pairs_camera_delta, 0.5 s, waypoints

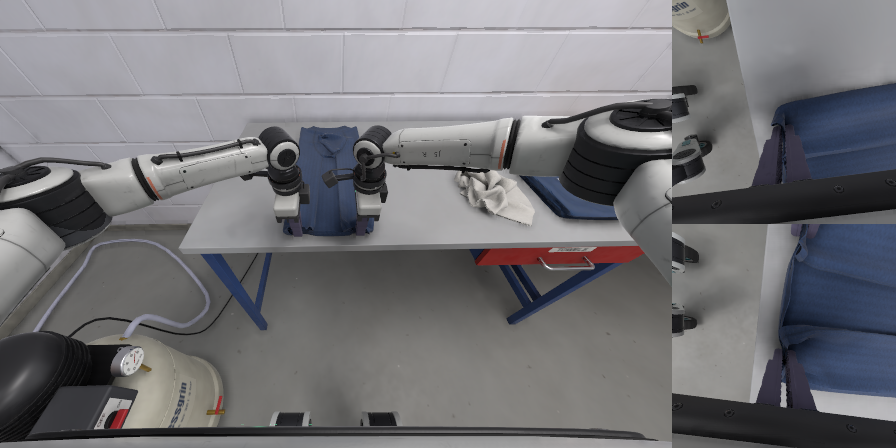R 67 14 619, -1 60 80, -2 -80 60, 7. L -105 17 617, 0 60 80, -2 -80 60, 6. Base. Head 0 48. Camera 1285, 0 -67 -74

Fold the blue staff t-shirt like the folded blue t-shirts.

R: position x=+0 y=-1 z=+5 rotation rx=-0.3 ry=+0.2 rz=-0.1 grip=-1 | L: position x=-1 y=+0 z=+7 rotation rx=-0.3 ry=-0.2 rz=+0.0 | base forward=+0 left=+0 turn_left=+0.0
